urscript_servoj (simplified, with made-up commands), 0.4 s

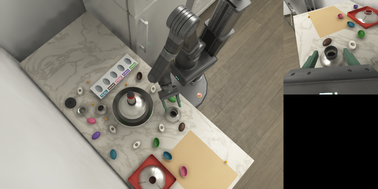R joints -7 32 120 91 51 34, 358 215 90, 20 81 -54, 97 -24 1, 74. Torso joints 412. Camera 672 336 1266, -17 -24 -96, -81 59 0
servoj([-0.1261, 0.5581, 2.0924, 1.5852, 0.8977, 0.5889])
rq_move(84)
set_torso([0.412])

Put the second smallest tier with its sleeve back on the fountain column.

servoj([-0.1391, 0.6152, 2.0849, 1.6351, 0.8939, 0.5270])
rq_move(93)
